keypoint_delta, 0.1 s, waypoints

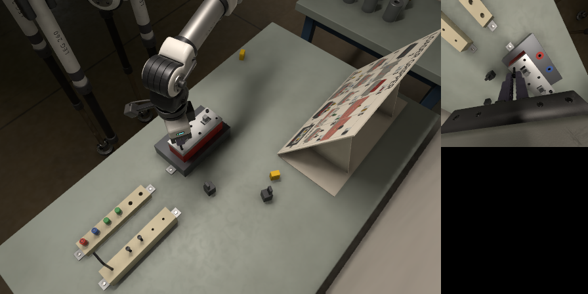R -113 680 421, 0 100 1, -34 -1 94, 8. Base. Camera 823, -1 87 50, 100 2 0

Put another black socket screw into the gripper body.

R500508501497501504502501490 B501501500
